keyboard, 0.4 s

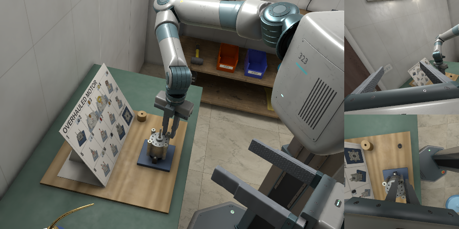R 97 835 793, 0 100 1, 90 0 -43, 22. L 167 392 324, -76 7 65, 64 27 72, 128. Base. Camera 1783, 9 68 73, 99 -13 0

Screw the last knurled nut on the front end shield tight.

R> e50 j1 x11
